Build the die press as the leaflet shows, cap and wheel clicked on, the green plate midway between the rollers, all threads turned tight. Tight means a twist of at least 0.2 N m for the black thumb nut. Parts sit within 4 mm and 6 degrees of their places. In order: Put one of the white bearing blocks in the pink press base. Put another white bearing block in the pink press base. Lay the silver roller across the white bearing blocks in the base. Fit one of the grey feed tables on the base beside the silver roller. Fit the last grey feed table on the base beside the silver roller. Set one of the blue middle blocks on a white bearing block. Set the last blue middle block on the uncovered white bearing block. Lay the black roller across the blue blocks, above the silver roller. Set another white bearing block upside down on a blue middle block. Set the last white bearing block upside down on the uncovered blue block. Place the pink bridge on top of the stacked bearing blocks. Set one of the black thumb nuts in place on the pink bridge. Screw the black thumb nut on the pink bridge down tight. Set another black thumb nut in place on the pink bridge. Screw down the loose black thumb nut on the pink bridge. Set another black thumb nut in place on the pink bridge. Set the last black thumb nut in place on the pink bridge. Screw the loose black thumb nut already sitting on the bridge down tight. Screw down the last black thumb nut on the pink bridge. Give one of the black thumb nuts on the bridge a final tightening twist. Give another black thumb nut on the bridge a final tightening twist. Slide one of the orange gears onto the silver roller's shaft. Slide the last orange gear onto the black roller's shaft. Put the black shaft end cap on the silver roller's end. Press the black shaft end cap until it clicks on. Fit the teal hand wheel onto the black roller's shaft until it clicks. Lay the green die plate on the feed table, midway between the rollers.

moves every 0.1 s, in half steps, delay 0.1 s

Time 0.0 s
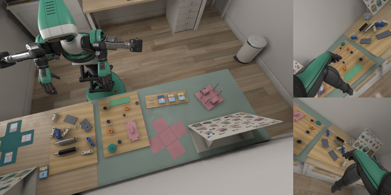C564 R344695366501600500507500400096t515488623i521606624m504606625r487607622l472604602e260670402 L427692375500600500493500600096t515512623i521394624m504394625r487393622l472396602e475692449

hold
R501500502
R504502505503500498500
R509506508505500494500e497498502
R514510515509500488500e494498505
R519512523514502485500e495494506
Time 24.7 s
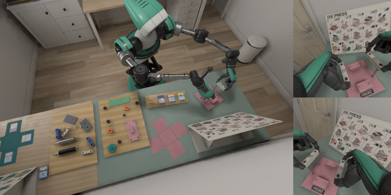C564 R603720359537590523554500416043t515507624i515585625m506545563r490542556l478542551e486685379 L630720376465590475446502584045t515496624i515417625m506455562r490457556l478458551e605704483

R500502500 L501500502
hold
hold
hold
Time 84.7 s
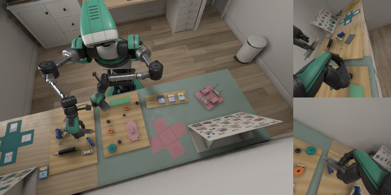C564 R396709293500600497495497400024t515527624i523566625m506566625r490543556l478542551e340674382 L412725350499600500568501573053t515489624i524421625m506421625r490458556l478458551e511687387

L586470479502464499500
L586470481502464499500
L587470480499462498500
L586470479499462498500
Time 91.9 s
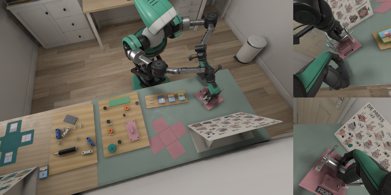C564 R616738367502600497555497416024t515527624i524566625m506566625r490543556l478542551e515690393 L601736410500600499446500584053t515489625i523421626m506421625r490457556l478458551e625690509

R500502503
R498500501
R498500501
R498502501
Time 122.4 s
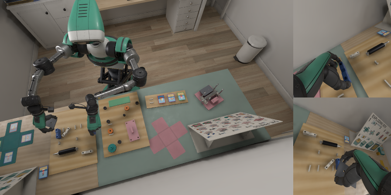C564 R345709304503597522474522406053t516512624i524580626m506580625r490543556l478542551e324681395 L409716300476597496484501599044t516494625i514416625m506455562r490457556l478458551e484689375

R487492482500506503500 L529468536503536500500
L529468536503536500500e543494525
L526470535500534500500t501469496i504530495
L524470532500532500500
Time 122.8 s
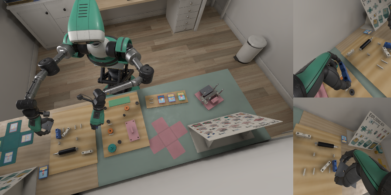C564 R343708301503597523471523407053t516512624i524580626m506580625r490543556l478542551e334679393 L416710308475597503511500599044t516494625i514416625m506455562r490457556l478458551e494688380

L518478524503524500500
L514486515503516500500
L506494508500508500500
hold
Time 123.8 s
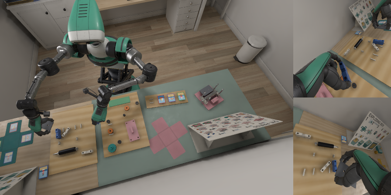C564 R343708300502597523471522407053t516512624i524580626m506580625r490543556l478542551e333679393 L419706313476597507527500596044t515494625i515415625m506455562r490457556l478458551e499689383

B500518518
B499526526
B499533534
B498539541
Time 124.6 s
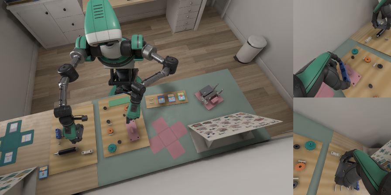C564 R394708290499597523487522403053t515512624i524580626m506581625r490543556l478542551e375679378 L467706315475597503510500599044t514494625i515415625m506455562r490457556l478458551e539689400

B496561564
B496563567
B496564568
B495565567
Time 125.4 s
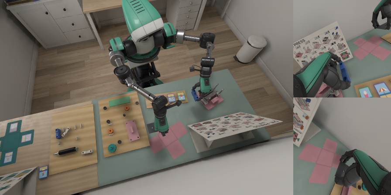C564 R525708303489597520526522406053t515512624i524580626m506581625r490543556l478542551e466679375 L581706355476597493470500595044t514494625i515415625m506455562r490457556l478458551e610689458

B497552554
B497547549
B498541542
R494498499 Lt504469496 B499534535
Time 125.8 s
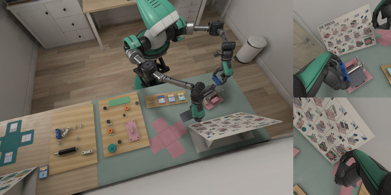C564 R573708323486597518541522412053t515512624i524580626m506581625r490543556l478542551e503679384 L621706384477597489455500589044t514494625i515415625m506455562r490457556l478458551e632689490

B500527529
B500520521
Rt502516498 B500513513
hold
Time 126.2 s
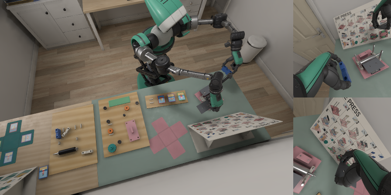C564 R598708337485597517549522416053t515512624i524580626m507581625r490543556l478542551e523679391 L640706402478597487447500585044t516494625i515415625m506455562r490457556l478458551e641689508

hold
hold
hold
hold
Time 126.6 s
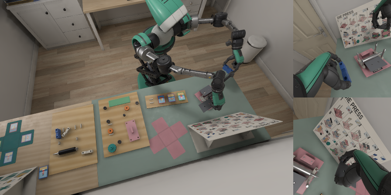C564 R599708338485597517550522416053t516512624i524580626m506581625r490543556l478542551e525679392 L641705403479597487446500584044t516494625i515415625m506455562r490457556l478458551e642689510

hold
hold
Lt501469496
hold
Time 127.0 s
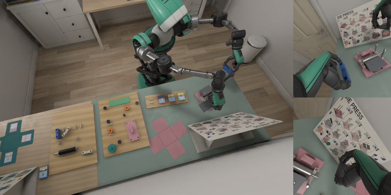C564 R600708338485597517550522416053t516512624i524580626m506581625r490543556l478542551e525679392 L641706404479597487446500584044t516494625i515415625m506455562r490457556l478458551e642689510

hold
R510502510 L501516502
R524504519 L500536503
R543510535 L500564503
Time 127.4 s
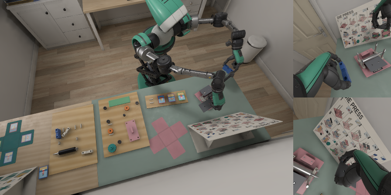C564 R600708338485597517550522416053t516512624i524580626m506581625r490543556l478542551e525679393 L641706403479597487446500584044t516494625i515415625m506455562r490457556l478458551e642689510

R556514546 L500582503
R555514544 L500578503
R542508533499500498500e561498572 L500560503
R524502522e540498550 L498548501
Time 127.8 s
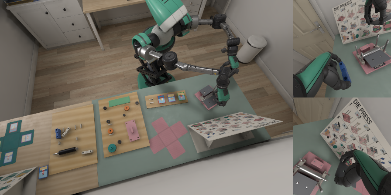C564 R611712347485597517550523416053t516512624i524580626m506581625r490543556l478542551e536680402 L641722404479597487446499584044t516494625i515415625m506455562r490457556l478458551e643695513

R508500511 L498542501
L498528501
R499500498
hold
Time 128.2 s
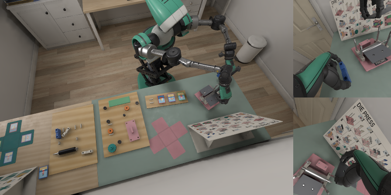C564 R614712350485597517550522416053t516512624i524580626m506581625r490543556l478542551e541680409 L641731404479597487446500584044t516494625i515415625m506455562r490457556l478458551e643698515

hold
hold
hold
R508504511 L499508498502502499500t500469496e500494500
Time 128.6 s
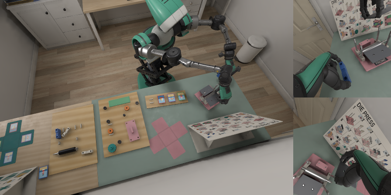C564 R614712350485597517550522416053t516512624i524580626m506581625r490543556l478542551e541680409 L641731404479597487446500584044t516494625i515415625m506455562r490457556l478458551e643698515

R510504513e500502500 L499516498
L500510500
hold
hold
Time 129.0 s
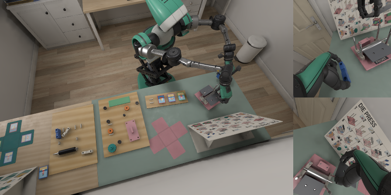C564 R616713351485597517550522416053t516512624i524580626m506581625r490543556l478542551e541680409 L641733404479597488447499585044t514494625i515415625m506455562r490457556l478458551e643698515

R507502510 L498502501
R508504511t500515498 L498506501
hold
R500498500498500501500 L500502500
hold
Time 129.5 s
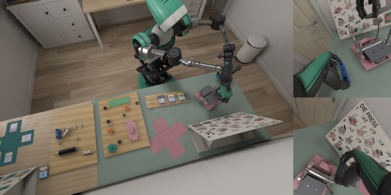C564 R617714353485597517550522416053t516512624i524580626m506581625r490543556l478542551e542680409 L641734404479597488447499585044t514494625i515415625m506455562r490457556l478458551e643698515

hold
Re495502494 L500496500t503469496
R498496501e491502484
Re489506481 L498496501e503510500
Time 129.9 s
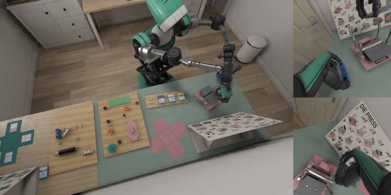C564 R617714353485598516550522416053t515512624i524580625m506581625r490543556l478542551e541680409 L641735404479597488447499585044t514494625i515415625m506455562r490457556l478458551e643698515

Re490510480 L498494501e506516501
Re493516480 Le508524497
R500496500e496520481 Le509528496
Re499520486 L500494500498500501500e511532494
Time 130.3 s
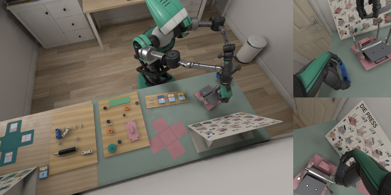C564 R617714353485598516550522416053t515512624i524580625m507581625r490543556l478542551e539683405 L641734404479597488447499585044t515494625i515415625m506455562r490457556l478458551e644702514

Re502524486 Le510536493
R500494503e501518492 L500494500e507526492
Re505526494 Le508526491
Re512538493 Le512544486
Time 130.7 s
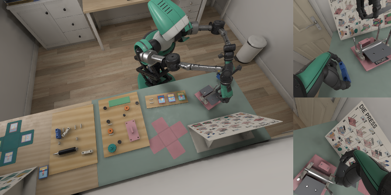C564 R617712352485598516550521416053t515512624i524580625m506581625r490543556l478542551e539686402 L641733403479597487447500585044t515494625i515415625m506455562r490457556l478458551e646708513

R500500497e504514499 L502498499e507520492
R498498501e510520503 Le508516494
R497506502e515528504 L500504503e509528488
Re508512504 L500498497e506518491
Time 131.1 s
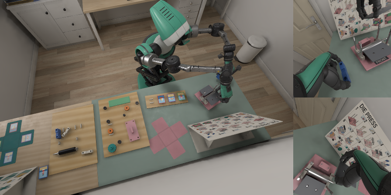C564 R617714353485598516550522416053t515512624i524580625m507581625r490543556l478542551e541692401 L641735404479597487447499585044t515494625i515415625m506455562r490457556l478458551e648714511

hold
R497498502 L497496502
hold
Rt502516498m499493498
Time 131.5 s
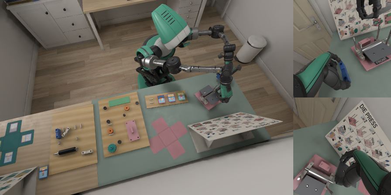C564 R617713353485598516550522416053t515512624i524580625m507581625r490543556l478542551e542693402 L641734404479597487447500585044t515494625i515415625m506455562r490457556l478458551e649717510

hold
R503502500
R510506510 L498502501
R516508515
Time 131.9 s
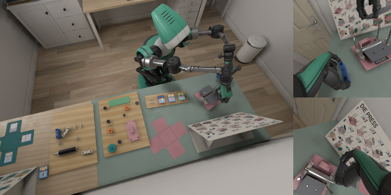C564 R617714352485597516550522416053t516512624i524580625m506580625r490543556l478542551e543693403 L641734404479597487447499585044t515494625i515415625m506455562r490457556l478458551e649717510

R510506510 L501502502
R502502503500500500500e498502497
hold
hold
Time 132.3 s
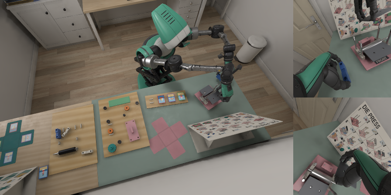C564 R619715355485598516550522416053t516512624i524580625m506580625r490543556l478542551e545694405 L641735404479597487447500585044t515494625i515415625m506455562r490457556l478458551e649717510

hold
hold
L498502501
Rt500516498 L498504501
hold
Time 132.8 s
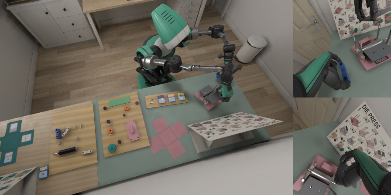C564 R619715354485598516550522416053t516512624i524580625m506580625r490543556l478542551e544694405 L641735404479597487447500585044t515494625i515415625m506455562r490457556l478458551e649717510

L500500500
hold
hold
R512510509 Lt504469496
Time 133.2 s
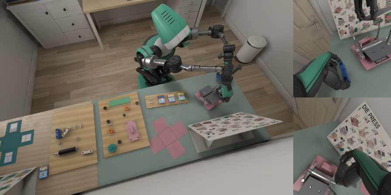C564 R619715354485598516550522416053t515512624i524580625m506580625r490543556l478542551e544694405 L641735404479597487447500585044t515494625i515415625m506455562r490457556l478458551e649717511

R519518516
R515514514e503508500
hold
hold
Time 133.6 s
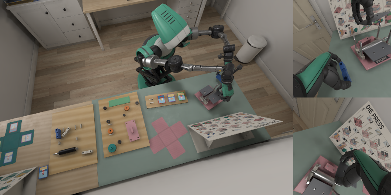C564 R622718357485598516550521416053t515512624i524580625m506580625r490543556l478542551e546695406 L641735404479597487447499585044t517494625i515416625m506455562r490457556l478458551e649717510

R499498498502500499500 Lt501469496
hold
hold
hold
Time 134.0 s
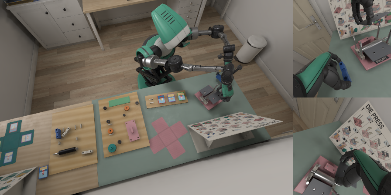C564 R622718357486598517550522416053t515512624i524580625m506580625r490543556l478542551e546695406 L641735404479597487447500585044t517494625i515416625m506455562r490457556l478458551e649717510

hold
R510512510 L498500501500498500500
R513514510
R508508507 L500500500t500469496
hold
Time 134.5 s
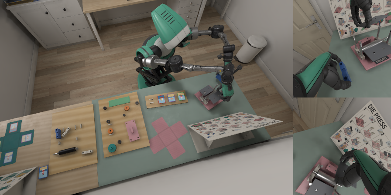C564 R624720358486598517550522416053t515512624i524580625m506580625r490543556l478542551e547696407 L641736404479597487446499584044t517494625i515415625m506455562r490457556l478458551e649717511

hold
hold
R506510505
R516522511 L498498501500502500500
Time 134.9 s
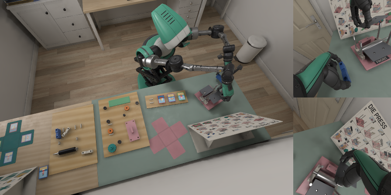C564 R624720358486598517550522416053t515512624i524580625m506580625r490543556l478542551e547696408 L641736404479597487446499584044t515494625i515415625m506455562r490457556l478458551e649717510

R523538518e505518494
R526546518e508522497
R522544513e512522506
R517538510e506518498
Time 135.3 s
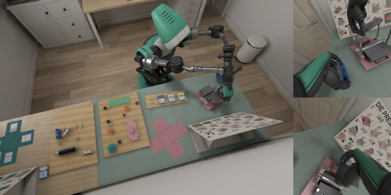C564 R628727361485597517550522416053t515512624i524580626m506580625r490543556l478542551e549700407 L641735404479597487447499585044t515494625i515415625m506455562r490457556l478458551e649717510

R511528504
R504520502
R498516501500498500500
R498514501
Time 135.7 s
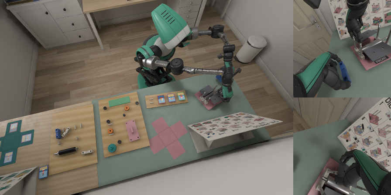C564 R631734362485598517550522416053t515512624i524580625m506580625r490543556l478542551e548703405 L641735404479597487447499585044t515494625i515415625m506455562r490457556l478458551e649717511

R500508500500500500500
R500504500
R498502501
hold
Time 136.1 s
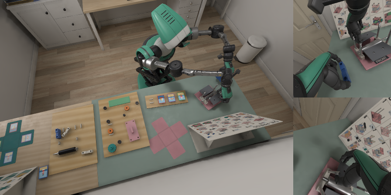C564 R631736362485598516551522417053t515512624i524580625m506580625r490543556l478542551e547704402 L641736404479597487447499585044t515494625i515415625m506455562r490457556l478458551e649717511

hold
hold
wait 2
R500500500
hold
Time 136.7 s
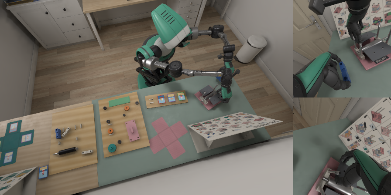C564 R631737362485598516551522417053t515512624i524580625m506580625r490543556l478542551e547704402 L641735404479597487447499585044t515494625i515415625m506455562r490457556l478458551e649717511

Rt500516498m500494499
R498498501
hold
hold
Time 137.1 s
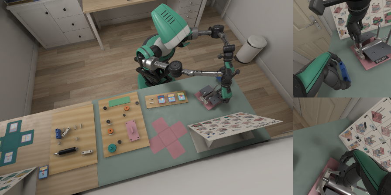C564 R631737362485598516551522417053t515512624i524580625m506581625r490543556l478542551e547704402 L641735404479597487447499585044t515494625i515415625m506455562r490457556l478458551e649717511

hold
R500500503
R500504503
R500506500502500499500
R500508500
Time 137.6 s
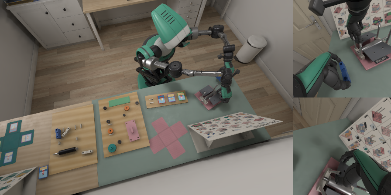C564 R631737363485598516551522417053t514512624i524580625m506581625r490543556l478542551e546705401 L641735404479597487447499585044t515494625i515415625m506455562r490457556l478458551e649717511

R498508501502502499500
R498506501
R498504501
Rt502515498i499492499m500493499
